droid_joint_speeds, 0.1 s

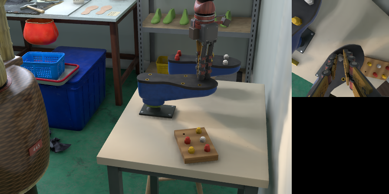R joints -36 44 5 80 0 51 168, 606 414 157, 0 -1 -100, 74 -67 0, 16. Torso joints 261. Camera 907 -718 697, -36 80 -48, 92 40 -3

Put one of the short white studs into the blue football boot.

[0.00, 0.00, 0.00, 0.00, 0.00, -0.01, 0.05, 0.80, 0.000]
